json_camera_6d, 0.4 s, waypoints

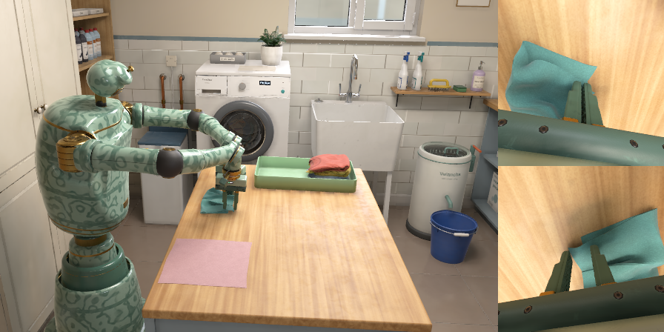R -70 148 1721, -6 92 39, -100 -8 4, 28. L -73 112 1832, -2 95 30, 95 11 -30, 2. Base. Camera 778, 1 -93 -36
{"right": {"position": [-0.070, 0.148, 1.721], "rotation": [-0.073, 0.389, -0.918, -0.996, -0.081, 0.045], "gripper": 0.028}, "left": {"position": [-0.073, 0.112, 1.832], "rotation": [0.325, -0.281, 0.903, 0.946, 0.114, -0.305], "gripper": 0.002}, "base": [0.000, 0.000, 0.000]}

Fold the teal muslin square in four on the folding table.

{"right": {"position": [-0.069, 0.158, 1.724], "rotation": [-0.073, 0.391, -0.917, -0.995, -0.087, 0.042], "gripper": 0.028}, "left": {"position": [-0.073, 0.115, 1.834], "rotation": [0.325, -0.281, 0.903, 0.945, 0.114, -0.305], "gripper": 0.005}, "base": [0.000, 0.000, 0.000]}
